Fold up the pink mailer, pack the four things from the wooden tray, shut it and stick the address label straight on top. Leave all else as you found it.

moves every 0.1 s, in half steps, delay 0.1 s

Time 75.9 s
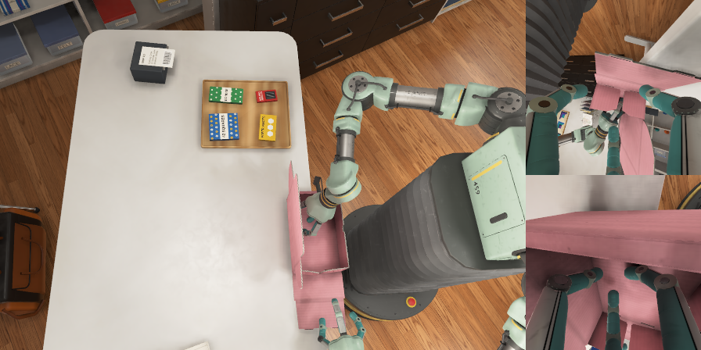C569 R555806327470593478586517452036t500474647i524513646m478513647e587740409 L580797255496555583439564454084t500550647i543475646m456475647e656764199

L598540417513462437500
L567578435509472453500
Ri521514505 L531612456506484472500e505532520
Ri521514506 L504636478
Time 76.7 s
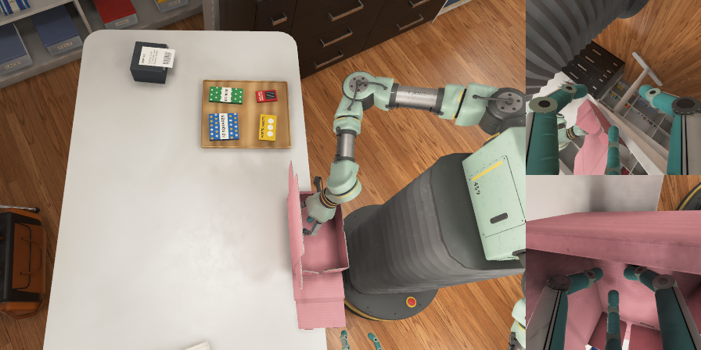C569 R556806327470593478586517452036t500474647i523513647m478513647e587740409 L593826244496549587478584451084t500550647i544475646m456475647e659772205

hold
hold
L500498502
hold
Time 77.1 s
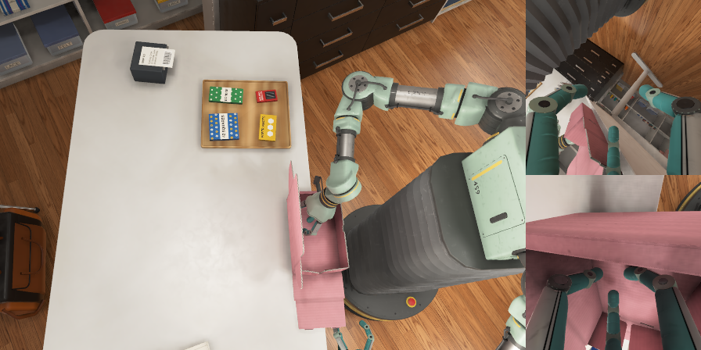C569 R556806327470593478586517452036t500474647i523513647m478513647e587740409 L590829249496550586478584450084t500550647i543475646m456475647e658774207

L500494502
L502466504
L506434506500498500500
L505404508e530476472
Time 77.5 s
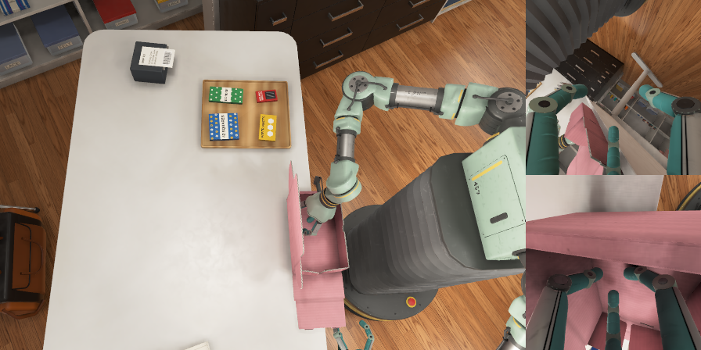C569 R556806327470593478586517452036t500474647i523513647m478513647e587740409 L590827250496550586478584450084t500550647i543475646m456475647e659773205

L505392512
L503390520m500499500
Ri521514504 L498392528
L479402537
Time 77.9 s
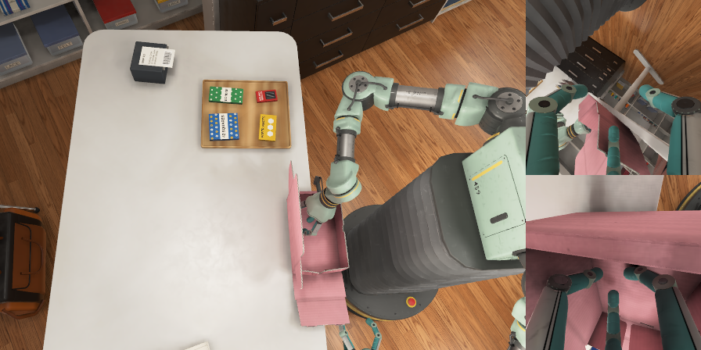C569 R556806327470593478586517452036t500474647i523513647m478513647e587740409 L591810252495550586479584450084t500550647i543475646m457476647e664768200

L457412543m500499499
L436424548
L426434551m500498499
Ri521515505 L422442557m499498500
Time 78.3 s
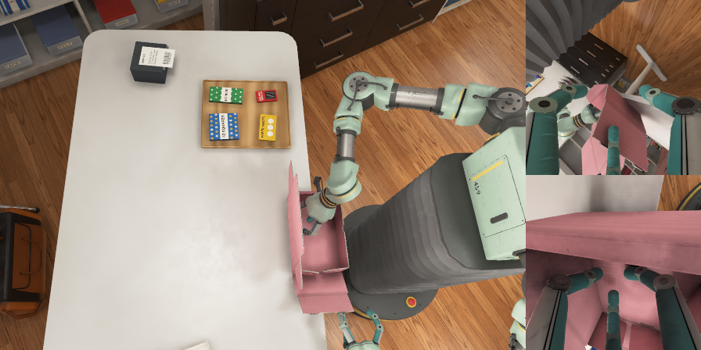C569 R556806327470593478586517452036t500474647i523513646m478513647e587740409 L584796258495550586479584450083t500550647i543475646m458476646e655767201

L419448560
L421452565500496496500e410508546
L425456569501492490500m498498500
L448458582502484476500m497498501
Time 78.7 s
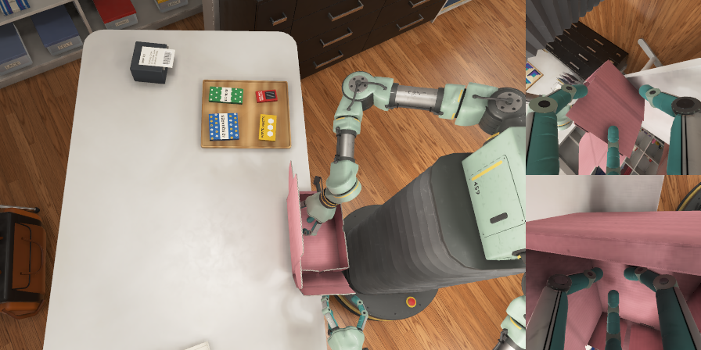C569 R556806327470593478586517452036t500474647i523513646m478513647e587740409 L571788268495550587480584450083t500550647i543475646m458475646e641768208

L473460590503478462500
L493470572502480466500
L501482544
Ri521514505 L501498544501494492500
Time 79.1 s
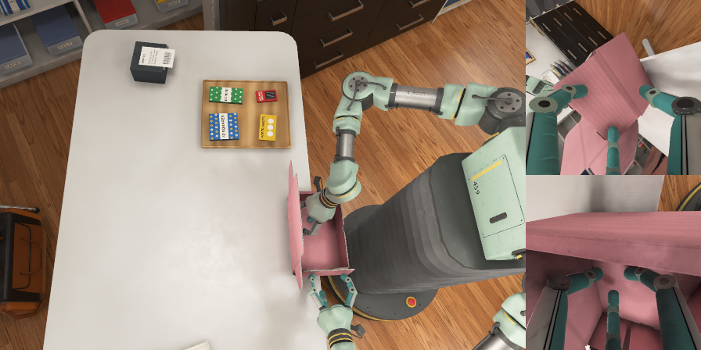C569 R555806328470593478586517452036t500474647i522513646m478513647e587740409 L566782280495550587500587450084t500550647i543475646m456474647e635770214

L498510560498498498500
L497516572484500499500
L497516568468500498500
L498512556448500496500m500501500
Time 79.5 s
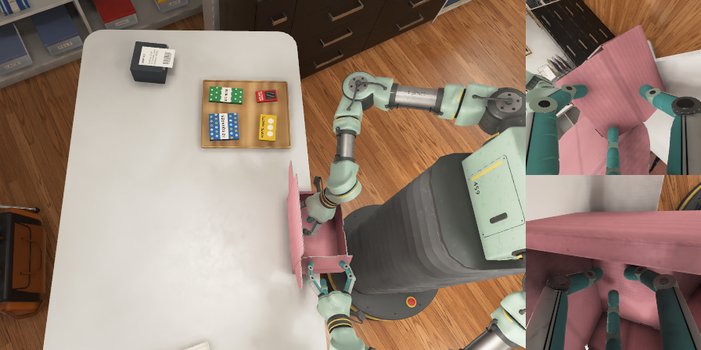C569 R556806327470593478586517452036t500474647i523513646m478513647e587740409 L565784289495553584503585447085t500550647i544475646m455474647e631772218

L499512546434500495500m501500499
L497516538426500495500i500499500
L498524530426500497500m501500500
L498540522438500498500i500498501
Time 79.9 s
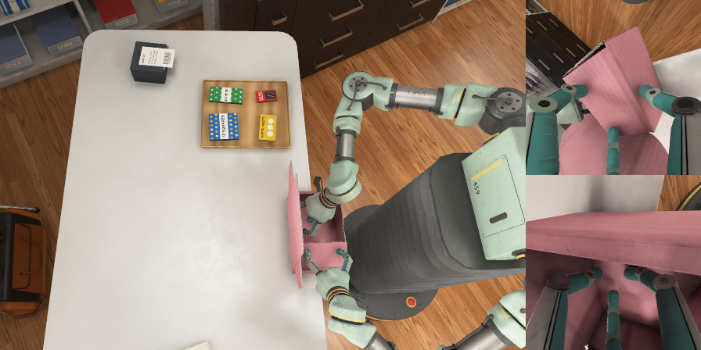C569 R556806327470593478586517452036t500474647i523513646m478513647e587740409 L565787296497580560505560420084t500550647i544476646m456474646e617762221

L499552514456500499500e459484535
L499546508
L502528504
L502510500496500500500i499501500m501501500
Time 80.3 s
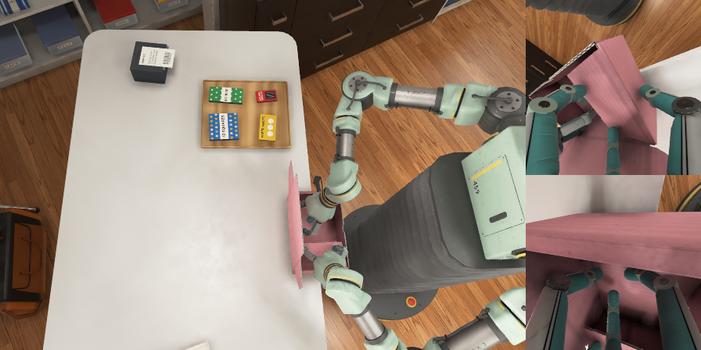C569 R555806328470593478586517452036t500474647i522514646m478513647e587740409 L565795298498592540505540408085t500550647i544474647m456474646e613760225

L502502500
hold
hold
L500516502484500499500t500495500i496503500m504503500
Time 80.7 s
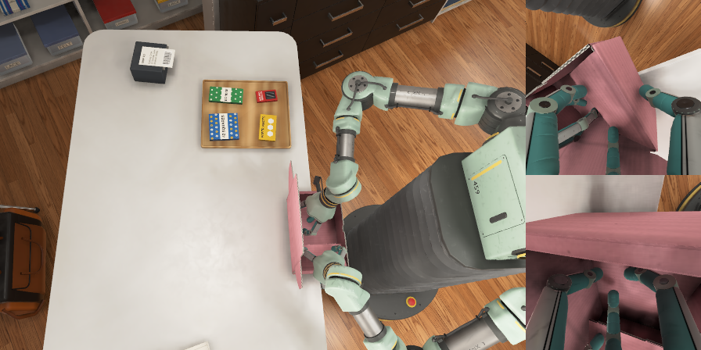C569 R555806328470593478586517452036t500474647i522513646m478513647e587740409 L565796298498592539505539408085t500550647i543474647m456474646e612760226

L500530504470500498500e466474522
L500534504460500497500t500495500i496503500m504503500e450456528
L500530502456500499500t500501500i496503500m504503500e446444530
L500522498456500499500i496503500m504503500e443438536
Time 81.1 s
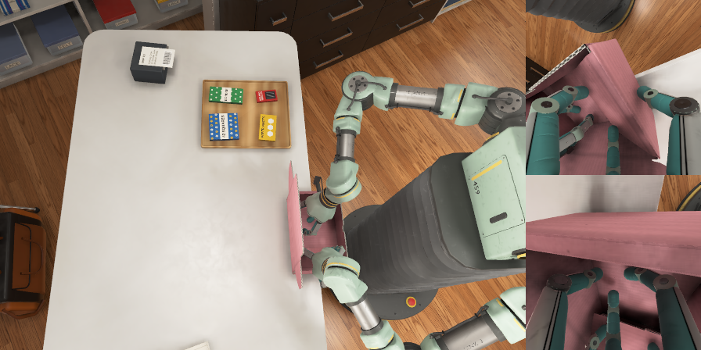C569 R556806327470593478586517452036t500474647i522513646m478513647e587740409 L565800298499597524505524403077t500546647i540476647m459476646e606754229

L500518496456500499500i496503500m504503500e443436544
Ri522513505 L500516494456500497500i496503500m504503500e447436546
L502516494458498497500i496503500m504503500e448440554
L500514494460498497500i496503500m504503500e452442559
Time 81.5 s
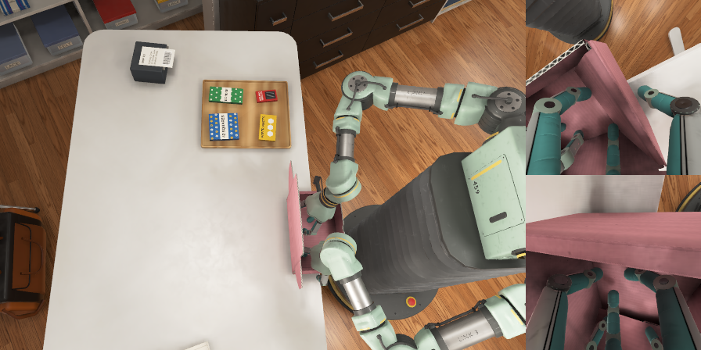C569 R555806328470593478586517452036t500474647i522514646m478513647e587740409 L565804296500600499505499400072t500548647i536478647m463478647e597744236

Ri522513506 L500512494464500499500i496504500m504503500e460448555
L501508492i495504500m504503500e476462532
L501502490494500500500i495503500m504503500e492478503
L501498488516500501500i495504499m504503500
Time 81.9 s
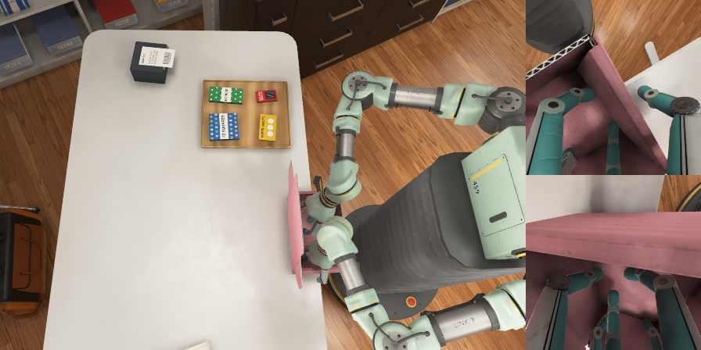C569 R556806328470593477586517452036t500474647i522513647m478513647e587740409 L565806295501598481506481402066t500548647i532481647m467481647e592737242

Ri522512505 L501496486530500500500i495504499m504503500
Ri523513505 L501494486538500503500i495504500m504503500
L503492486542500503500m505503500
L501492488544500503500i496504500m505503500
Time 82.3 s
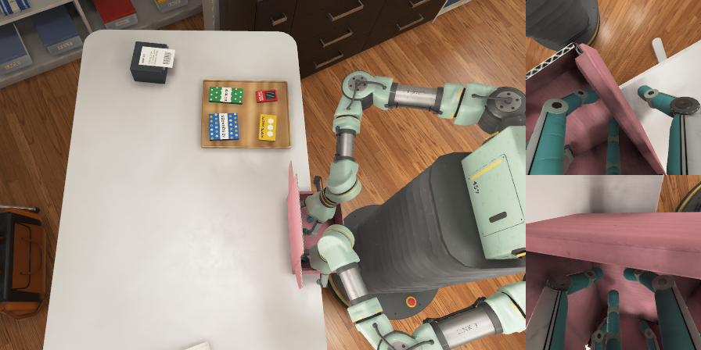C569 R556806328470593478586516452035t500474647i522513647m478513647e587740409 L565805294500600497506497400060t500548647i528483647m471483647e598740232

L501492488542500503500i495504499m505503500
Ri523513504 L501492490536500503500i494504499m505504499
L501492492528500502500i495504499m505504499
L500494494520500501500i495504499m505504499
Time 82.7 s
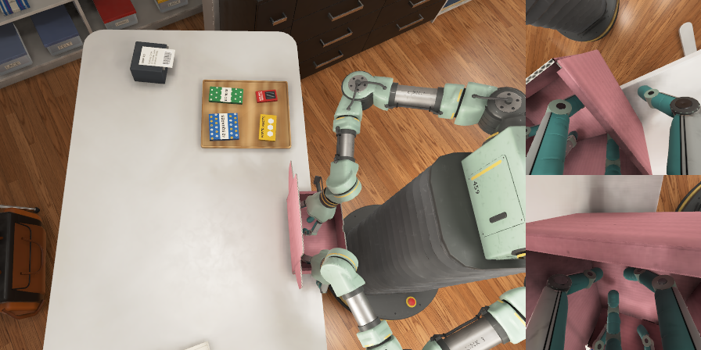C569 R556806328470593478586517452035t500474647i522513647m478513647e587740409 L565805293499598519506519402054t500548647i524484647m475484647e605746223

L500494496518500501500i495505499m505504499
L500494496516500501500i498503499m505504499
Ri523513505 L500494494516500501500i500502499m505505499
L500494494512500501500
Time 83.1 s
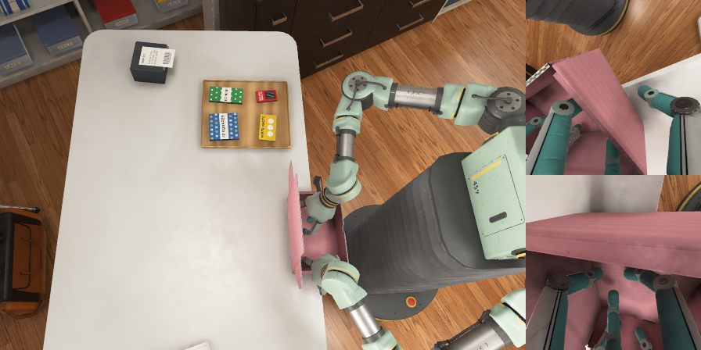C569 R556806328470593477586516452036t500474647i522513646m478513647e587740409 L565804293498596529506529404050t500548647i521486647m479486647e609748220

L500496496m505505500
Lm505505499
Lm506506499
Lm507506498
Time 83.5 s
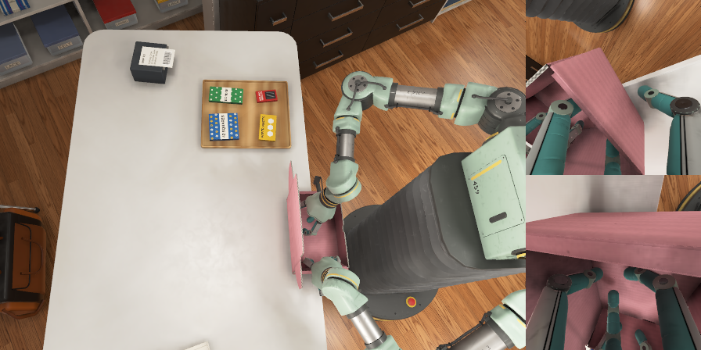C569 R556806327470593478586516452036t500474647i522513646m478513647e587740409 L565803293498595533505533406049t500548647i523486647m481487649e610748219

Lm507506498
Li500501500m508507498
Ri524513504 Lt500494499i494505497m509508495
Lt500483497i481512491m521515487
L502498496502500500500t500474493i471518482m531521476
L502498496504500500500t500477493i473517481m529520476
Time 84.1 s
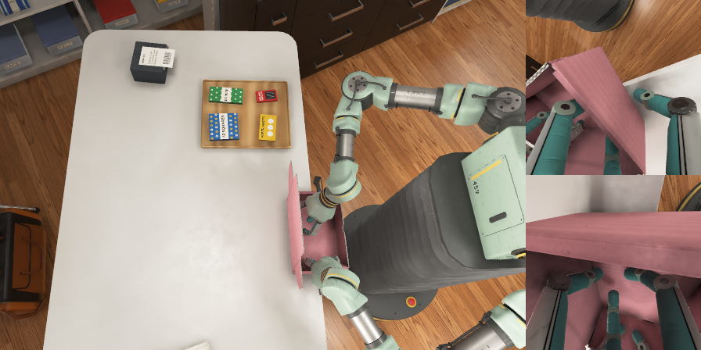C569 R555806327470593477586516452036t500474647i522514646m478513647e587740409 L565803293498594533505533406018t500531643i509492641m495493642e610749219

L503498492508498501500t500482494i478515485m524518481
Ri525510505 L503498490510498501500i479514486m524518481
L503498490510500501500t500483494i479514485m525518480
Ri526510505 L503500492508500501500t500482494i477515483m526519478
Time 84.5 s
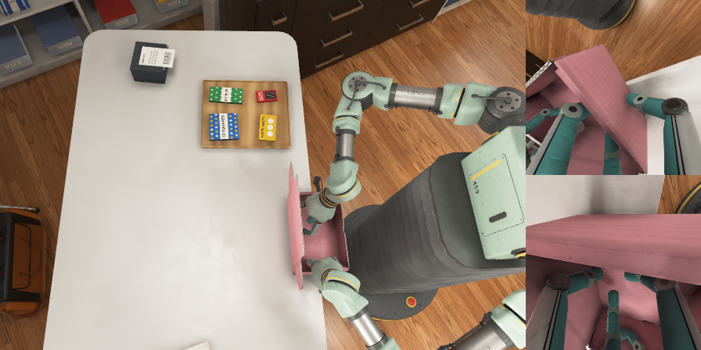C569 R556806327470593477586516452036t500474647i522514646m478513647e587740409 L565803293497593537505537407014t500528643i507494642m497494644e612750217

Ri526510505 Lt500481493i476516482m527520477
Li476516481m527520476
Ri526510505 Lt500480492i475517480m528521475
Ri526509505 L502502494
hold
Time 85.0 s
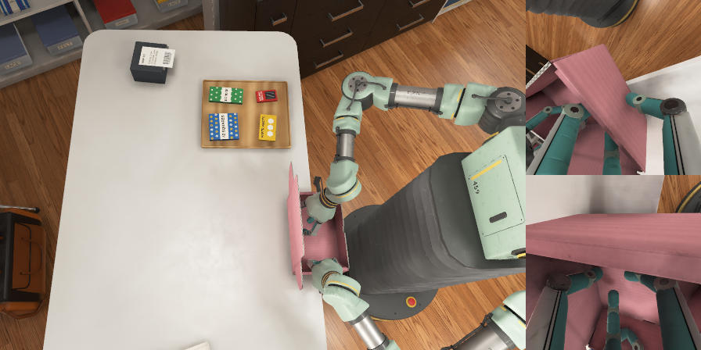C569 R556806327470593477586516452036t500474647i522514646m478513647e587740409 L565802293497592539505539408013t500528644i507493644m497494646e613750217

Ri527509505 Lt500479491i474517478m529521473
hold
L502502494502500498500
L502502494506500498500
Ri527508505 L502500494510500501500
L502500494512500501500
L502500494
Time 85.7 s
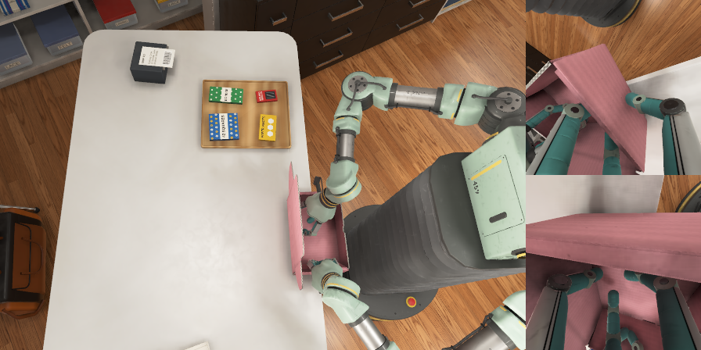C569 R556806327470593477586516452036t500474647i522514646m478513647e587740408 L565802293497591542505543410013t500528644i507493644m497494646e614751216

hold
hold
Ri526508505
hold
hold
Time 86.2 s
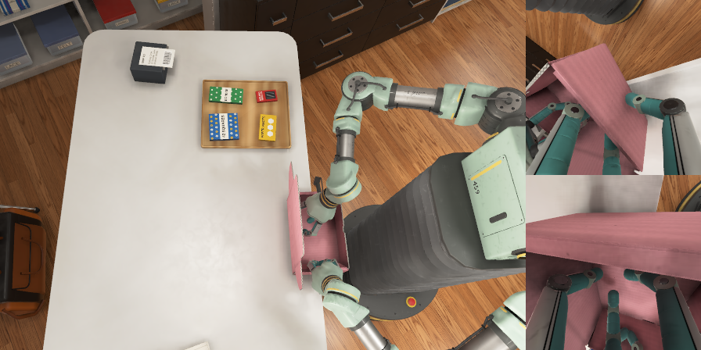C569 R556806327470593477586516452036t500474647i522513646m478513647e587740408 L565802293497589545505545411014t500528644i508493644m497494646e615752215

L502500494506500500500
L502500494508500501500
Ri526508506 L502498494512500501500
L502498494512500501500t500481492i475517479m528521473
Lt500485495i479515484m524519479
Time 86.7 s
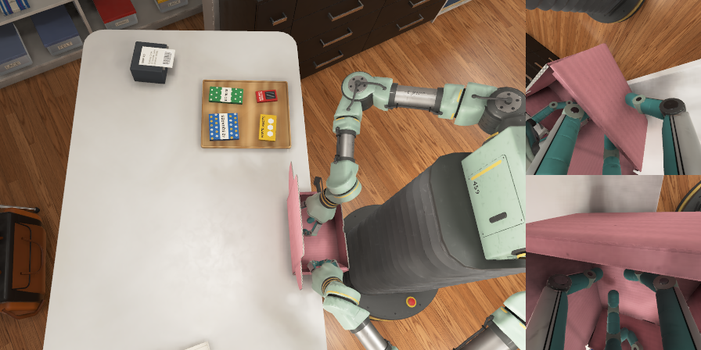C569 R556806327470593477586516452036t500474647i522513646m478513647e587740408 L565802293497587548505548413014t500527644i508493645m497493646e617753214

Ri526508505 Lt500489497i483513488m520517484
Lt500494499i488510492m515514489
Lt500498500i493507495m510511492
Lt500501501i496505497m507509495
hold
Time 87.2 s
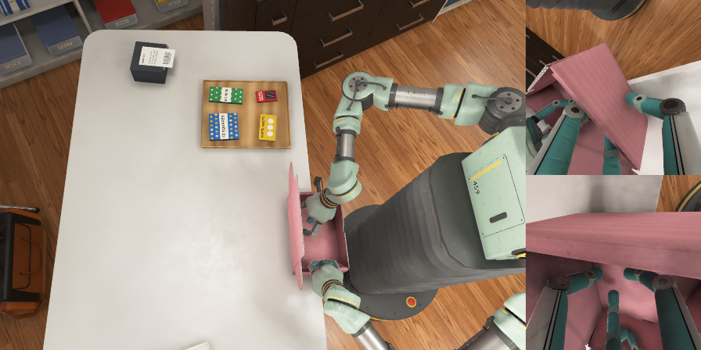C569 R556806327470593477586516452035t500474647i522513647m478513647e587740408 L565802292497586551505551414017t500530645i509492646m496493648e617753214

Lm507509495
Ri526508504
hold
hold
Ri527508504
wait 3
L502502504488500499500i498504498m505507496
L501502508474500498500t500501501i507499500m493500499
L501504512462500497500t500503501i516493501m480493499
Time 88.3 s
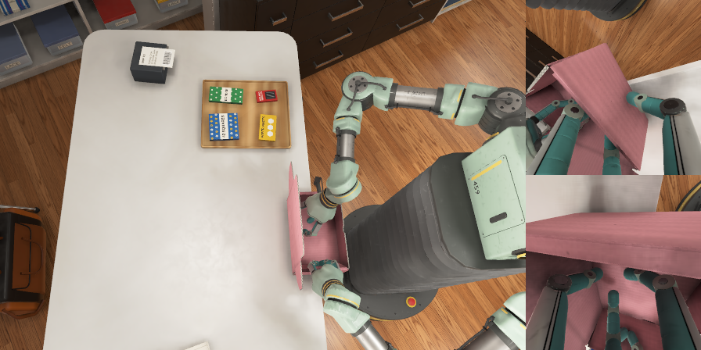C569 R556806327470593477586516452036t500474647i523513647m478513647e587740408 L565802293497589546505546412018t500530646i510492646m495493647e615752215

L501506514458500497500i519492501m477490500
Ri526509504 L499504514458500497500t500502501i517492501m477491500
L499504514456500497500i512495500m483494499
L499506512456500497500i508497499m488497498
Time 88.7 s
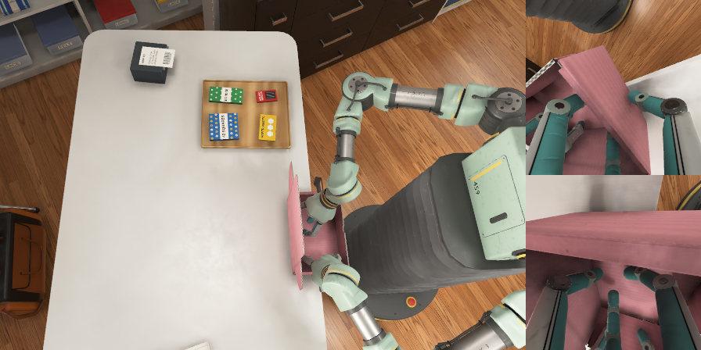C569 R556806327470593477586516452036t500474647i523513646m478513647e587740408 L565804294499597524506524403052t500533647i529483647m470482646e606747222

Ri526509504 L501506512454500499500
L501506510454500499500t500497499i501500500m497499500
L499506510456500499500t500491497i489507498m511506499
L500502506468500498500t500481493i477514492m524513493
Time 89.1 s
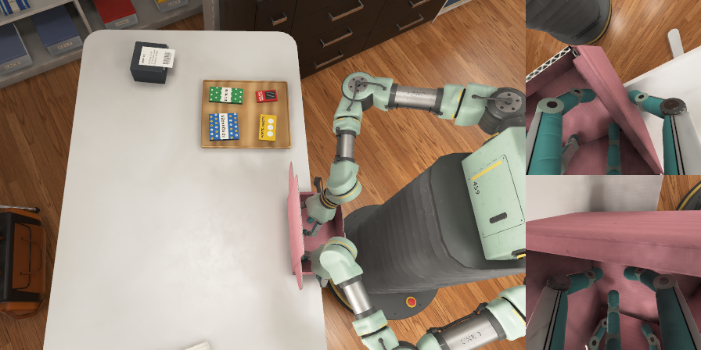C569 R556806327470593477586516452036t500474647i523513646m478513647e587740408 L565805295500600499506499400055t500532646i531482646m466482645e597740233

Ri526510504 Lt500474488i468519484m533518485
Lt500480491i480512490m520511491
Lt500484495i494506499m505505500
Ri524511505 Lt500489497i506501504m493500505
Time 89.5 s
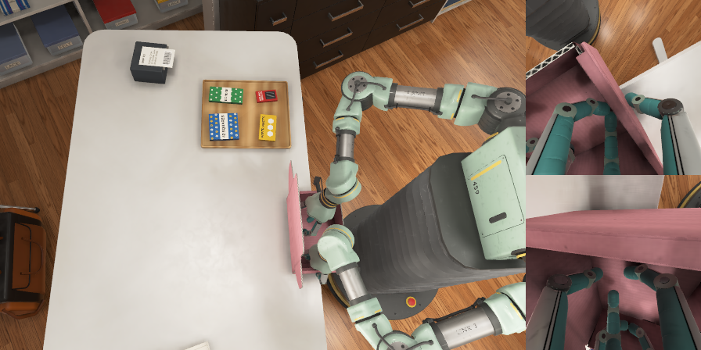C569 R556806327470593477586516452037t500474647i525512646m478513647e587740409 L565806294501600491506491401018t500527645i507491638m492491638e595739237

Lt500492498i510499505m489498506
Ri523512505 Lt500486495i504503502m496503502
Ri522512505 L500498502t500478490i490510493m511510493
L500498500498500500500t500474487i484513488m517513488
